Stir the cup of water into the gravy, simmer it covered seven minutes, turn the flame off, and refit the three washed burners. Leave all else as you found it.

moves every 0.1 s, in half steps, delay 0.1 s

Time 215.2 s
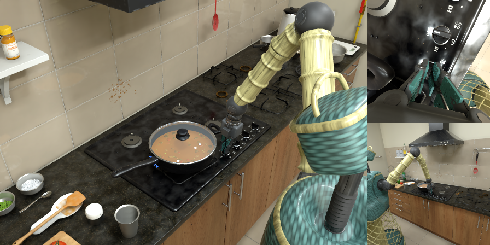C535 R544764571488599506575513435012e597603527

hold
hold
hold
hold
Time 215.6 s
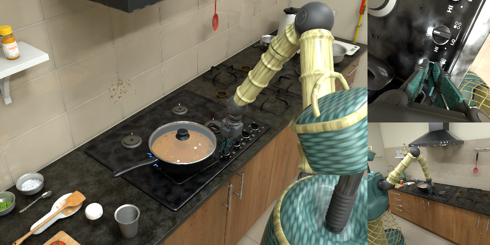C535 R544764571488599506575513435012e597603527

hold
hold
hold
hold
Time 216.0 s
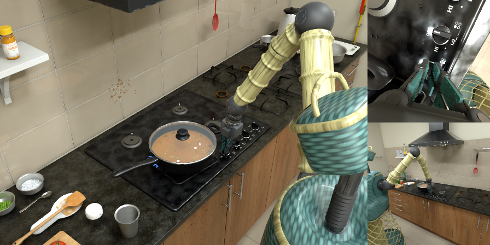C535 R544764571488599506575513435012e597603527

hold
hold
hold
hold
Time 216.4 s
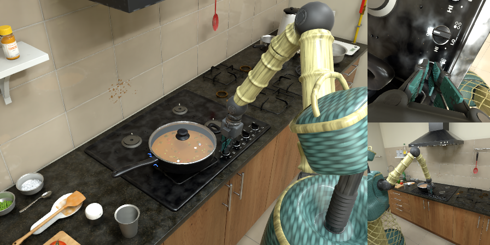C535 R544764571488599506575513435012e597603527

hold
hold
hold
hold
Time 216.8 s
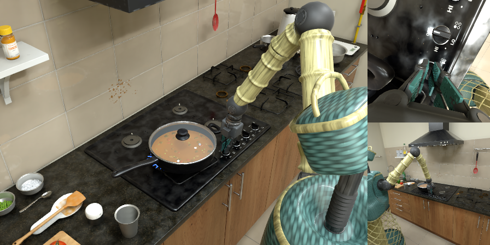C535 R544764571488599506575513435012e597603527

hold
hold
hold
hold
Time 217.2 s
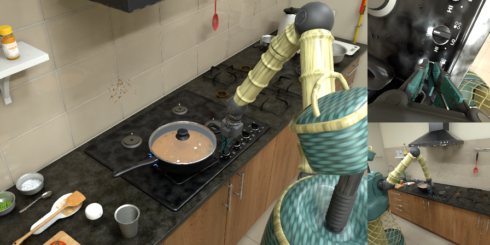C535 R544764571488599506575513435012e597603527

hold
hold
hold
hold
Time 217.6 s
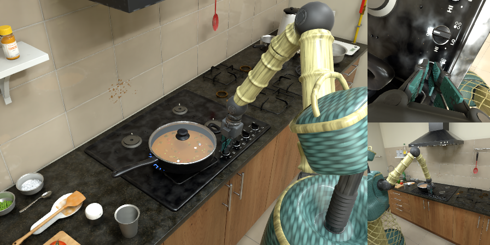C535 R544764571488599506575513435012e597603527

hold
hold
hold
hold
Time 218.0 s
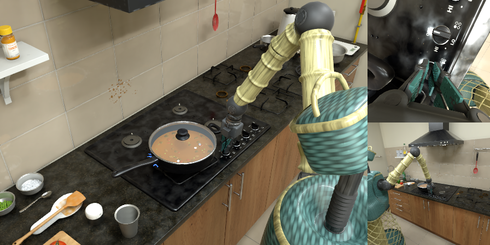C535 R544764571488599506575513435012e597603527

hold
hold
hold
hold
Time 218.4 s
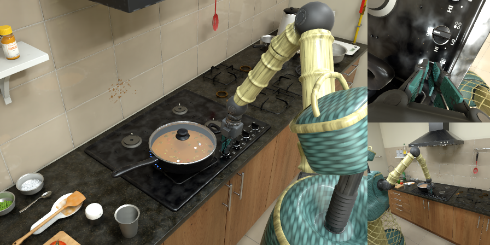C535 R544764571488599506575513435012e597603527

hold
hold
hold
hold
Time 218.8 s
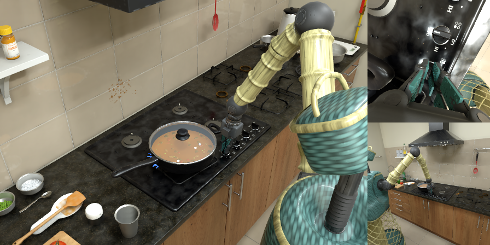C535 R544764571488599506575513435012e597603527

hold
hold
hold
hold
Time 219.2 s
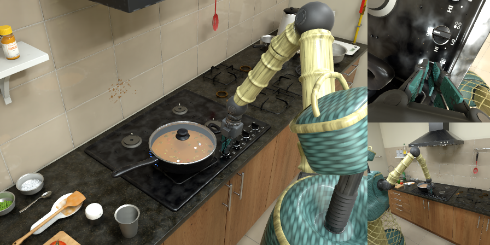C535 R544764571488599506575513435012e597603527

hold
hold
hold
hold
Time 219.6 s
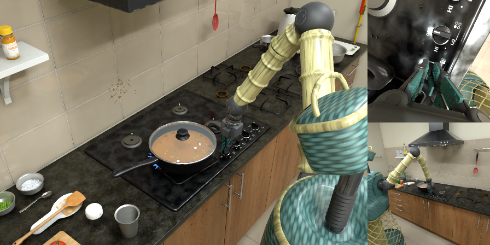C535 R544764571488599506575513435012e597603527

hold
hold
hold
hold
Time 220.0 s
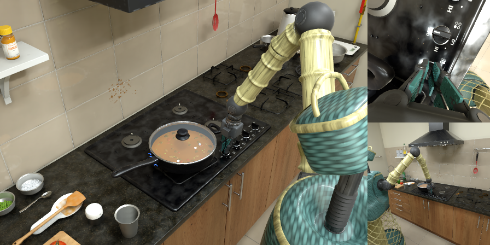C535 R544764571488599506575513435012e597603527

hold
hold
hold
hold
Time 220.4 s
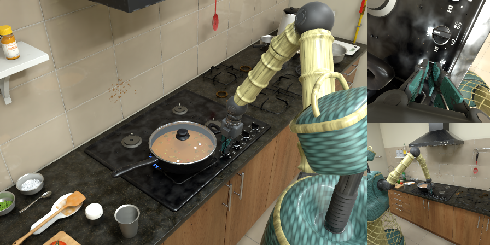C535 R544764571488599506575513435012e597603527

hold
hold
hold
hold
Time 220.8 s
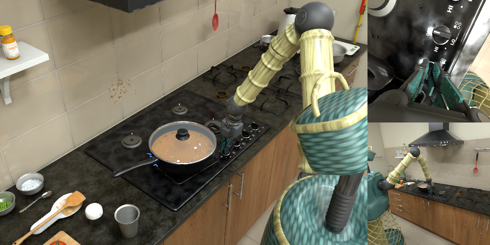C535 R544764571488599506575513435012e597603527

hold
hold
hold
hold
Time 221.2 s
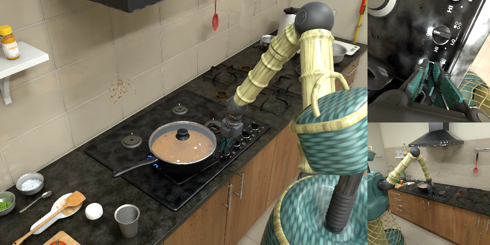C535 R544764571488599506575513435012e597603527

hold
hold
hold
hold
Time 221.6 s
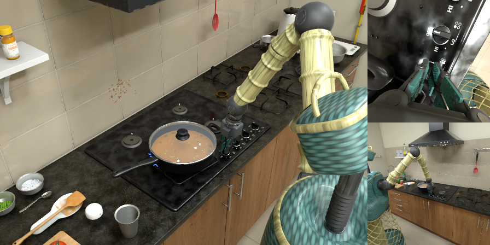C535 R544764571488599506575513435012e597603527

hold
hold
hold
hold
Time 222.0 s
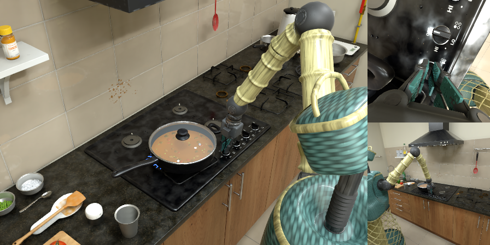C535 R544764571488599506575513435012e597603527

hold
hold
hold
hold
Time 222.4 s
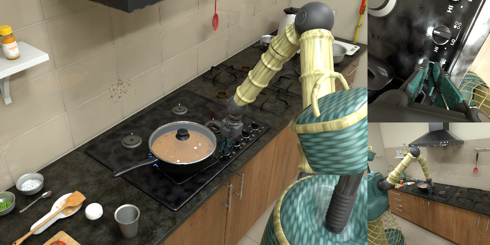C535 R544764571488599506575513435012e597603527

hold
hold
hold
hold
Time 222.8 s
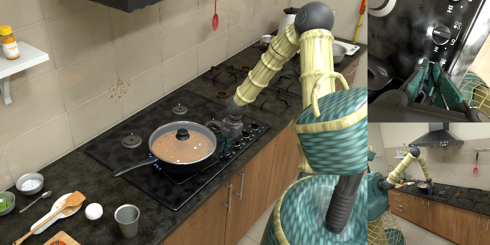C535 R544764571488599506575513435012e597603527

hold
hold
hold
hold
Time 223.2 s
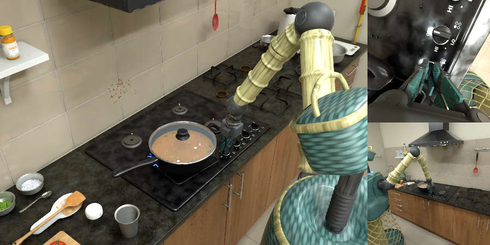C535 R544764571488599506575513435012e597603527

hold
hold
hold
hold
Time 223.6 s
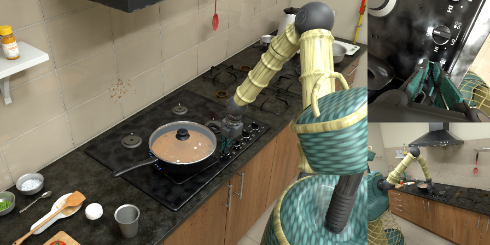C535 R544764571488599506575513435012e597603527

hold
hold
hold
hold
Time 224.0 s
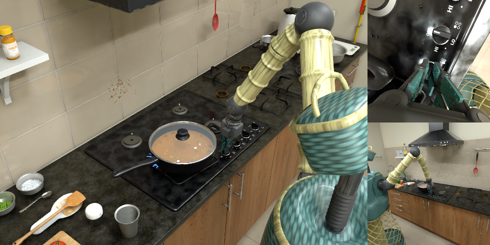C535 R544764571488599506575513435012e597603527

hold
hold
hold
hold
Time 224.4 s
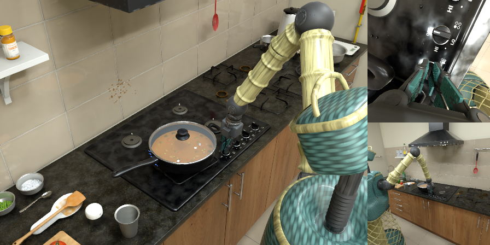C535 R544764571488599506575513435012e597603527

hold
hold
hold
hold
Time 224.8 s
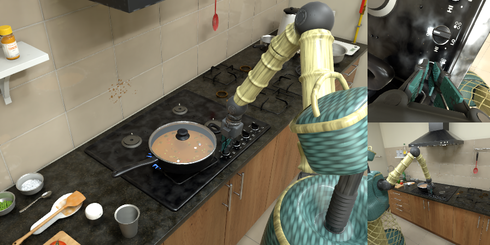C535 R544764571488599506575513435012e597603527

hold
hold
hold
hold
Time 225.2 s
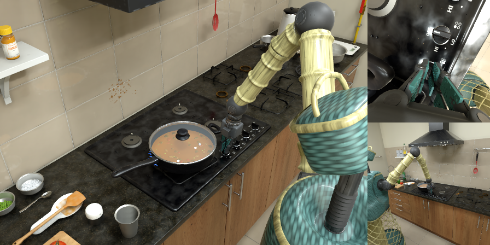C535 R544764571488599506575513435012e597603527

hold
hold
hold
hold
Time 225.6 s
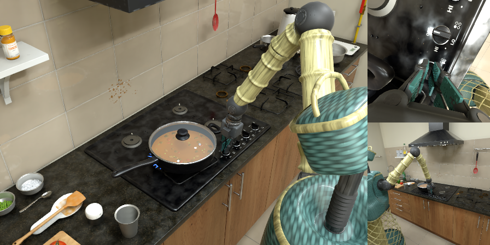C535 R544764571488599506575513435012e597603527

hold
hold
hold
hold
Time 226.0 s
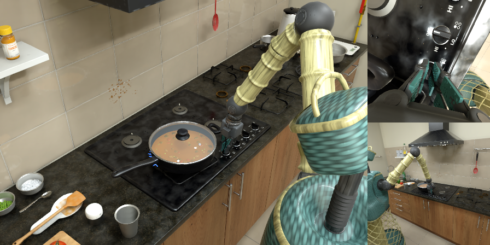C535 R544764571488599506575513435012e597603527

hold
hold
hold
hold
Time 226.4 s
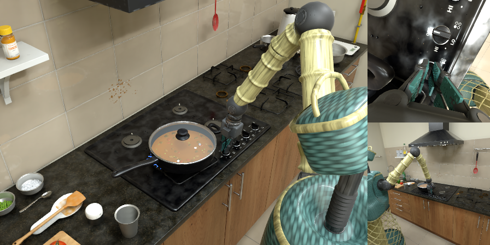C535 R544764571488599506575513435012e597603527

hold
hold
hold
hold
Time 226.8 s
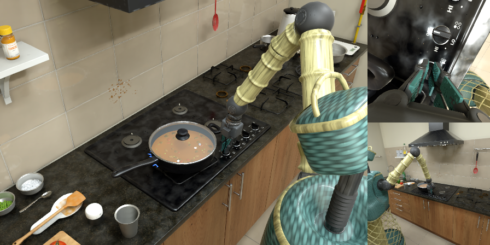C535 R544764571488599506575513435012e597603527

hold
hold
hold
hold
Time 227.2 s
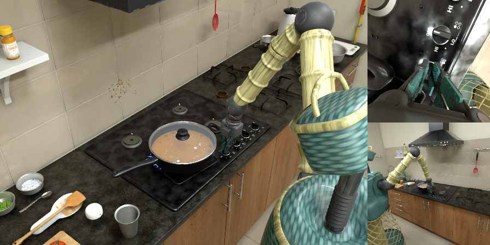C535 R544764571488599506575513435012e597603527

hold
hold
hold
hold
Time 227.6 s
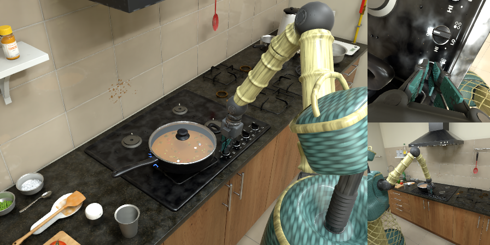C535 R544764571488599506575513435012e597603527

hold
hold
hold
hold
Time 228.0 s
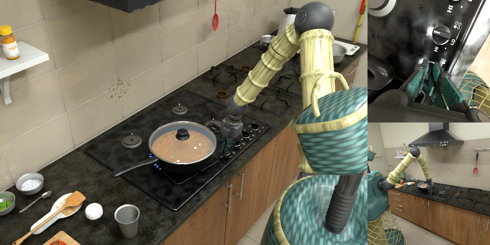C535 R544764571488599506575513435012e597603527

hold
hold
hold
hold
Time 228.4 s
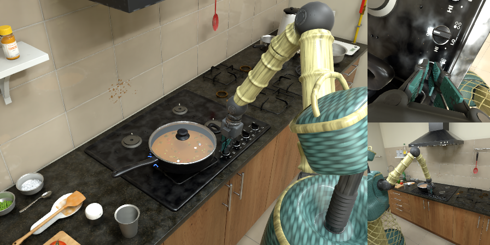C535 R544764571488599506575513435012e597603527

hold
hold
hold
hold
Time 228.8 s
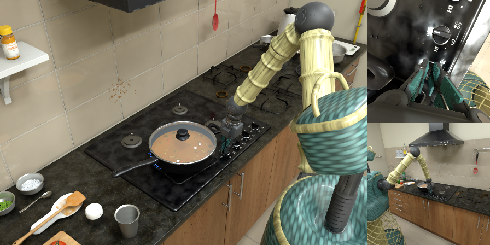C535 R544764571488599506575513435012e597603527

hold
hold
hold
hold
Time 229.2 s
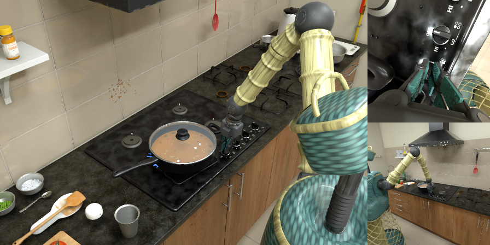C535 R544764571488599506575513435012e598603527

hold
hold
hold
hold
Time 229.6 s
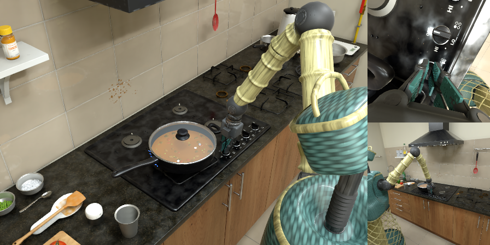C535 R544764571488599506575513435012e597603527

hold
hold
hold
hold
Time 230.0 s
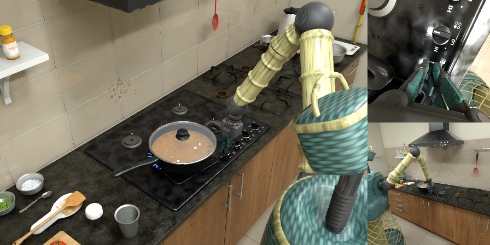C535 R544764571488599506575513435012e597603527

hold
hold
hold
hold
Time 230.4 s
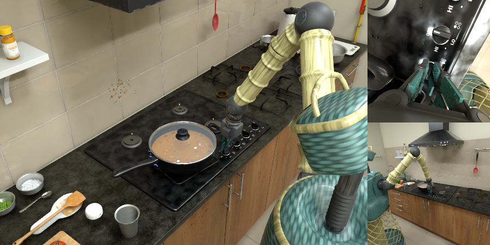C535 R544764571488599506575513435012e598603527

hold
hold
hold
hold
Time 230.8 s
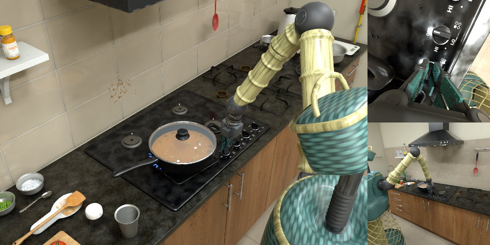C535 R544764571488599506575513435012e597603527

hold
hold
hold
hold
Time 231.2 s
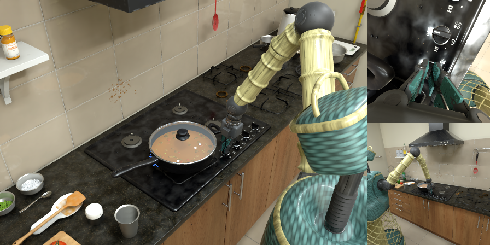C535 R544764571488599506575513435012e597603527

hold
hold
hold
hold
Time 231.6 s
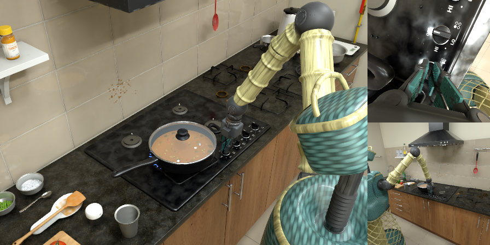C535 R544764571488599506575513435012e597603527

hold
hold
hold
hold
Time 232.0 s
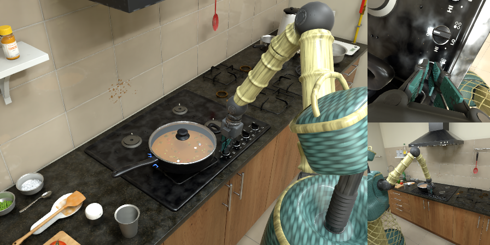C535 R544764571488599506575513435012e597603527

hold
hold
hold
hold
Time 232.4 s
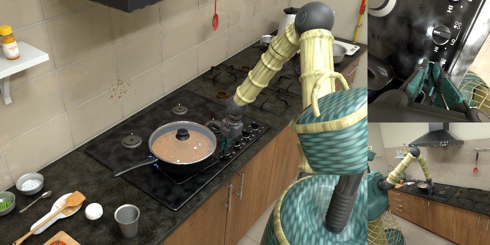C535 R544764571488599506575513435012e597603527

hold
hold
hold
hold
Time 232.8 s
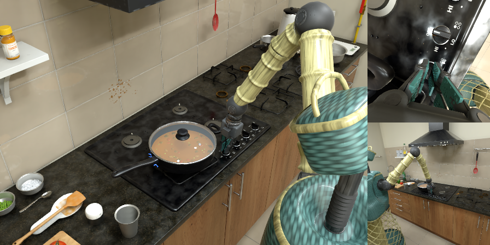C535 R544764571488599506575513435012e598603527

hold
hold
hold
hold
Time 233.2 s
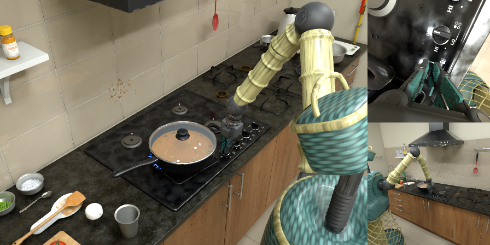C535 R544764571488599506575513435012e597603527

hold
hold
hold
hold
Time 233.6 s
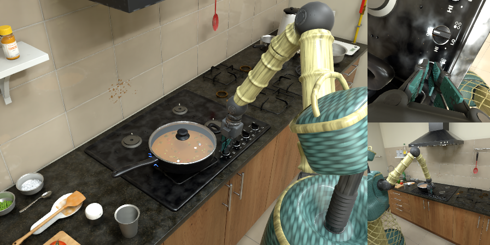C535 R544764571488599506575513435012e597603527

hold
hold
hold
hold
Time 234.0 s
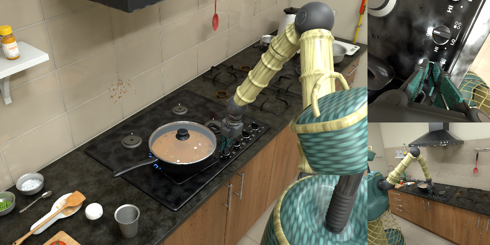C535 R544764571488599506575513435012e598603527

hold
hold
hold
hold
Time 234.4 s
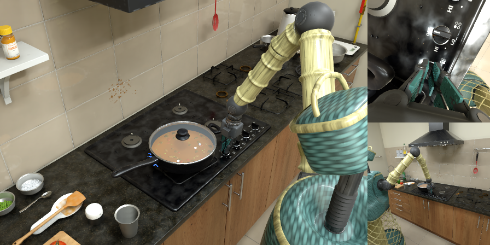C535 R544764571488599506575513435012e597603527

hold
hold
hold
hold
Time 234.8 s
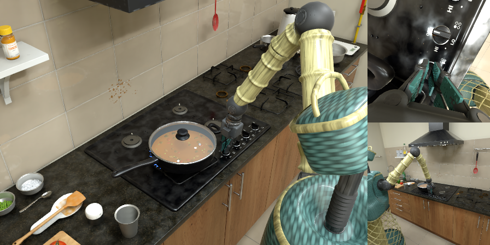C535 R544764571488599506575513435012e597603527

hold
hold
hold
hold
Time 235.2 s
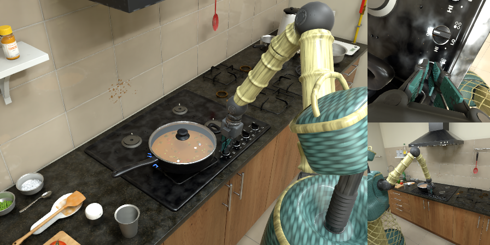C535 R544764571488599506575513435012e598603527

hold
hold
hold
hold
